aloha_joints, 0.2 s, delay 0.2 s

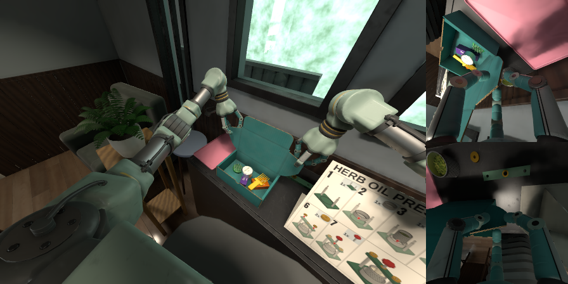R joints 85 25 -72 90 126 -120 -114, 552 -92 201, 6 12 -99, -78 -61 -12, 30, tips 0 -23 147, 20 11 146, -20 11 146. L joints 72 21 -32 52 122 -141 -52, 638 208 183, -3 -42 -91, 58 73 -36, 30, tips 0 23 147, 20 -12 147, -20 -12 146. Torso joints 386. Base. Head 27 42. Camera 102 39 607, 65 34 -68, 46 -89 0
[1.256, 0.370, -0.553, 0.902, 2.124, -2.455, -0.900, 0.21, 0.000, 0.023, 0.147, 0.020, -0.012, 0.147, -0.020, -0.012, 0.146, 1.475, 0.442, -1.259, 1.567, 2.192, -2.099, -1.990, 0.21, 0.000, -0.023, 0.147, 0.020, 0.011, 0.146, -0.020, 0.011, 0.146, 0.386, 0.000, 0.000, 0.000, 0.478, 0.739]

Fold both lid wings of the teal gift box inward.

[1.229, 0.365, -0.537, 0.902, 2.081, -2.428, -0.935, 0.21, 0.000, 0.023, 0.147, 0.020, -0.011, 0.147, -0.020, -0.012, 0.146, 1.443, 0.442, -1.255, 1.571, 2.155, -2.084, -2.003, 0.21, 0.000, -0.023, 0.146, 0.020, 0.012, 0.146, -0.020, 0.011, 0.146, 0.386, 0.000, 0.000, 0.000, 0.478, 0.739]
